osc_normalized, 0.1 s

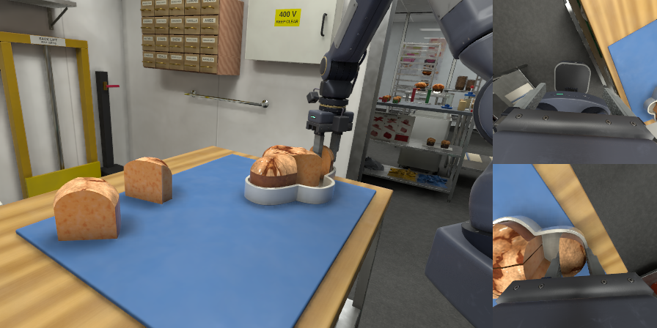R 40 -598 68, 0 0 -100, -100 -9 0, 40. L 349 -9 317, 0 0 -100, 0 -100 0, 110. Base. Camera 534 0 281, -39 -86 -31, -92 39 7

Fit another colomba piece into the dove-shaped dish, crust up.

[0.002, -0.001, -0.001, 0.000, 0.000, 0.000, -0.02, 0.000, 0.000, 0.000, 0.000, 0.000, 0.000, -1.00, 0.000, 0.000, 0.000]
